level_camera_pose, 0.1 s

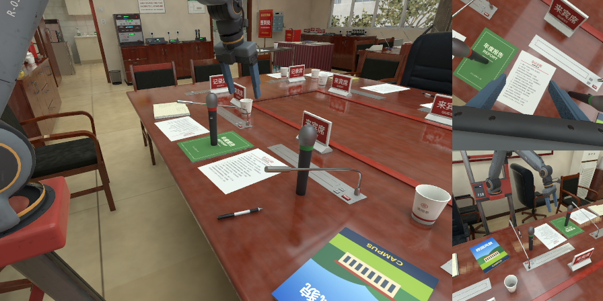R 55 222 881, 21 94 27, 78 1 -62, 96. Camera 516, -1 45 89, 100 3 0
R514556470521594527578501438096

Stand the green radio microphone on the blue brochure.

R522555460523594526573501432096
